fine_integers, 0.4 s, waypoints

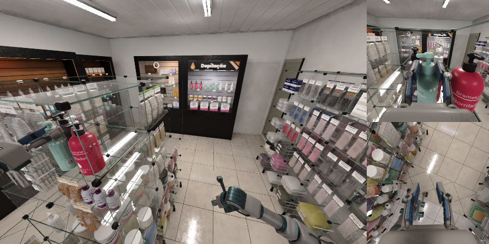R 494 -186 1216, 46 11 -88, 23 -97 1, 40. L 446 456 1685, 97 -21 16, -21 -98 0, 39. Base. Head 0 25. Camera 78 3 1892, 91 0 -43, 0 -100 0
49403,-18618,121554,-29759,-3497,-7535,3975,44595,45624,168530,19342,-2060,22634,3904,0,0,0,-6,4362

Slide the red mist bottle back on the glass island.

49345,-18630,121577,-29744,-3490,-7541,3974,38374,46120,168617,19249,-2039,22731,4301,20,-7,-1,-3,4380
